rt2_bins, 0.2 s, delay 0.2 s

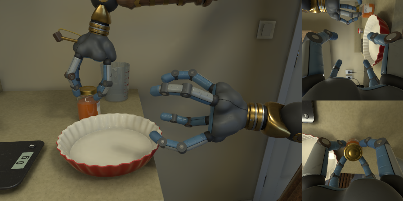R 811 -204 1011, 24 1 -97, -65 -74 -17, 63, tips 0 -40 179, 43 0 179, 0 42 179, -42 0 179. L 608 18 1040, 92 -39 0, -28 -65 -71, 123, tips 0 71 179, 71 0 179, 0 -72 179, -72 0 179. Camera 701 475 1229, -13 -93 -35, -99 13 2

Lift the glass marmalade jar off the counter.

0 128 128 128 128 128 128 199 128 130 127 125 128 126 128 126 126 134 128 126 128 128 128 128 128 128 94 128 128 128 128 128 128 128 128 128 128 128 128
